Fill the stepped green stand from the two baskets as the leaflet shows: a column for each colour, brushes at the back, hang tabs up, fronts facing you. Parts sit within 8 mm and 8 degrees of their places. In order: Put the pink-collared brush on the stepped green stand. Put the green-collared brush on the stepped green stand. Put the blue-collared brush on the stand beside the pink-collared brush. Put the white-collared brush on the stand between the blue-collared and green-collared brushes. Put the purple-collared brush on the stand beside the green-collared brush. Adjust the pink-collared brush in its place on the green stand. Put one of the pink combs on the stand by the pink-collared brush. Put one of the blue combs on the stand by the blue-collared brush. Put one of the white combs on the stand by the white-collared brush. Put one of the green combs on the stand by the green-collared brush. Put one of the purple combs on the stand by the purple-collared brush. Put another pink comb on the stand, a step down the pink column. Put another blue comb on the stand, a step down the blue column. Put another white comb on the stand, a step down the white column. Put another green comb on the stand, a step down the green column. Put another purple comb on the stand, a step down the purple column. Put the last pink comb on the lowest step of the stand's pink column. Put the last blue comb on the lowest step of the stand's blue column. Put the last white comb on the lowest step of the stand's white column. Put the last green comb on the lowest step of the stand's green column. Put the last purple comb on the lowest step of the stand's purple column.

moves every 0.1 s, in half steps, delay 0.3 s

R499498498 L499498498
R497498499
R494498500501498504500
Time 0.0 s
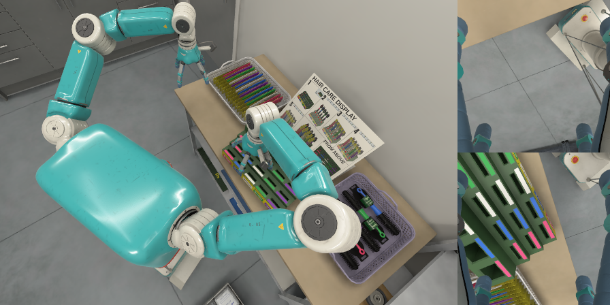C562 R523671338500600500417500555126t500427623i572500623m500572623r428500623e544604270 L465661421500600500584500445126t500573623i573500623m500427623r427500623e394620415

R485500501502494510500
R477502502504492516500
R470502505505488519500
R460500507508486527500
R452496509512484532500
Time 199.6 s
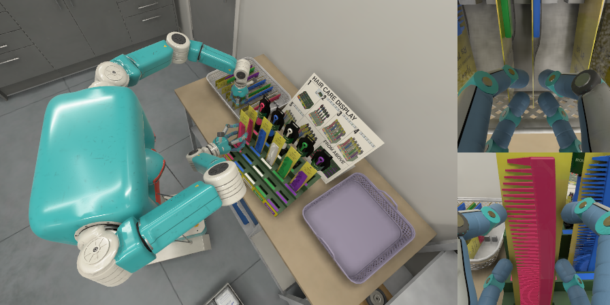C562 R516700378579504561541571442062t500462623i538500623m500538622r462500622e499644303 L517734450500600500598500480016t500515623i515500623m500486623r485500623e448659454

Ri468499488m501468489r531499489
Ri468499488m501468489r531499489
Ri468499488m501468489r531499489 Lm500499500
Ri468499488m501468489r531499489
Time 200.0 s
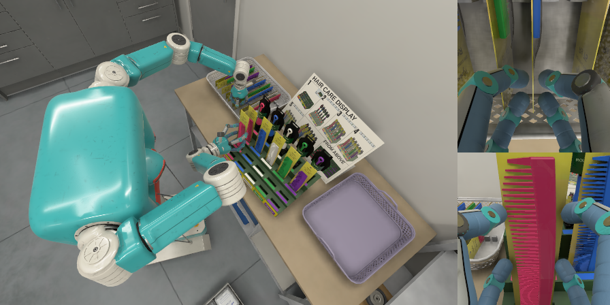C562 R516700378579504561541571442062t500462623i538500623m500538622r462500622e499644303 L517736450500600500598500480016t500515623i515500623m500486623r485500623e448660454

R498498501i468499488m501468489r531499489 Lt500496500i496500500m500503500r504500500
R498510501i468499488m501469489r531499489 Lt500495500i495500500m500504501r505500500
R498524501500498500500i468499488m501469489r531499489 L498498501t500495500i495500500r505500500
R497526499i468499488m501468489r531499489 Lt500495500i495500500m500505500r505500500
R497520499t500517495i475499492m501475493r524499493 Lt500495500i495500500m500506500r505500500
R497510499t500506499i491500499m500491499r509500499 Lt500495500i494500500m500506500r506500500
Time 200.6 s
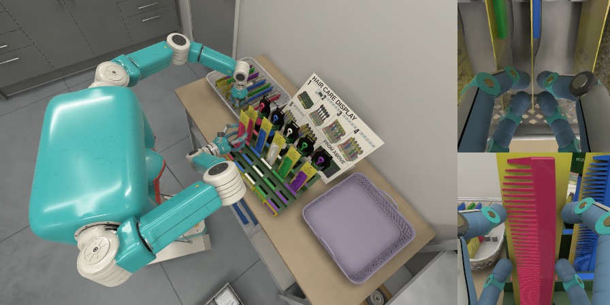C562 R516701378579504561541571442062t500462623i538500623m500538622r462500622e499645303 L517736450500600500598500480011t500512623i512500623m500487623r487500623e448660454

R497504499t500499500i501500500m500501500r499500500 Lt500500499i499500499m500501499r504500499
Rt500498500i502500500m500502500r498500500 Lt500491495i487500492m500513492r513500492
Rt500497500i503500500m500503500r497500500 Lt500483488i476500482m500524482r524500482
Rt500497500i503500500m500503500r497500500 Lt500478483i469500474m500531474r530500474
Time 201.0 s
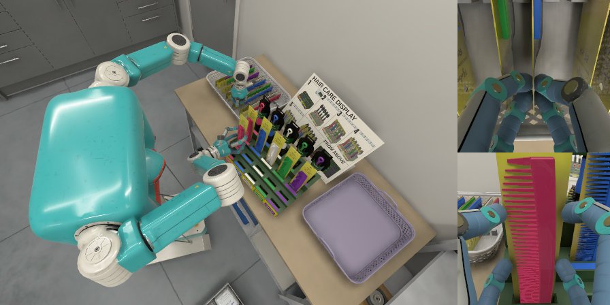C562 R516706378579504562542570442064t500462623i539500623m500539623r462500623e498649304 L517736450500600500598500480003t500508624i509500624m500491625r491500624e448660454

R495496498t500491500i508500500m500508500r492500500 L498494501t500479485i471500476m500529476r529500476
R479496484i508500500m500508500r492500500 L498476501
R465492468503500503500t500497500i504500500m500503500r496500500 L500452500t500481486m500528477
R460468455513500517500t500497500i504500500m500504500r496500500 L499432498
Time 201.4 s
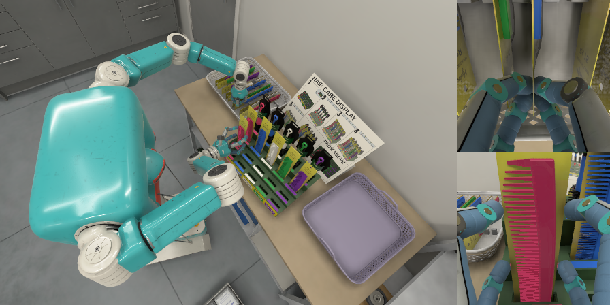C562 R516707378578504562541571443071t500458623i542500623m500542623r458500623e498649304 L517736450500600500598500480000t500506622i506500622m500494622r494500623e448660454

R467442451526500535500 L497418499
R488430457542500555500 L498398494
R509426467554502570500 L498382488496502500500
R519426471557506577500 L498374477494506500500
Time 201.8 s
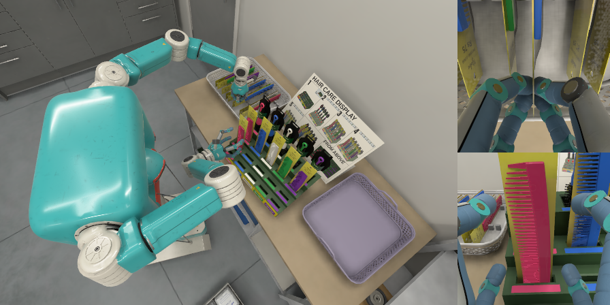C562 R510704372578506562538575445083t500452623i549500623m500548623r452500623e500648301 L517728450500600500598500480000t500506622i506500622m500494622r494500623e447656456

R519426471557508577500e535488393 L494374466489510500500e497470503
R517426472555512578500e516492439 L491380454485512499500e496454501
R517426472551514579500e516498400 L489386447483512500500e497462499
R519426470549516580500e512510400 L490388438480514499500e502454495
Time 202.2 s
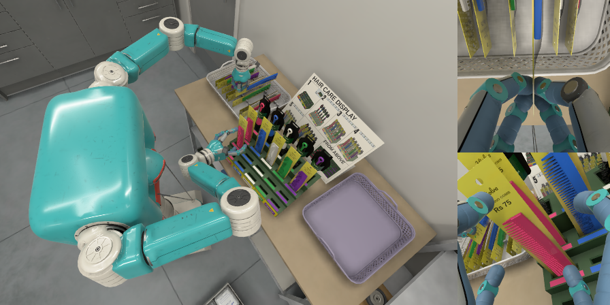C562 R510690365573520565494597477087t500450623i551500623m500551623r450500623e510642281 L516704447500600497598499478000t500506622i506500622m500494622r494500623e445645458

R522428466549520580500e504506413 L489394431478516500500
R519426471547522579500 L490392433480516497500
R518428474543526580500 L487396432477516496500
R518428474539528581500 L487398426477516496500
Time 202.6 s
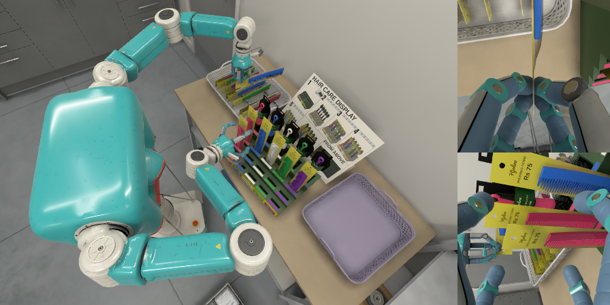C562 R514675358564535568439577518088t500450623i551500623m500551623r450500623e514641260 L514680435500599485595495469000t500506622i506500622m500494622r494500623e444637458

R519430471537530582500 L487404419476516494500
R519428470535534583500 L487412413476518494500
R519428471533536584500 L485420408476518492500
R519428471529538583500 L484434399473518491500
